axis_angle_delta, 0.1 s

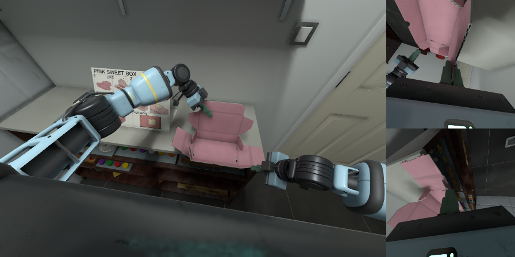R 391 -199 903, 39 37 -85, -92 17 -35, 0. L 577 6 1006, -10 -65 -76, 99 -2 -12, 3. Base. Head 9 49. Camera 118 11 1419, 65 10 -75, 15 -99 0

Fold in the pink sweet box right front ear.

right position: -0.1 0.2 -2.7; rotation: 0.03 0.96 0.27 0.2
left position: 0.0 0.0 0.0; rotation: -0.89 -0.22 0.39 0.3; gripper: 0.0
base: 0.0 0.0 0.0
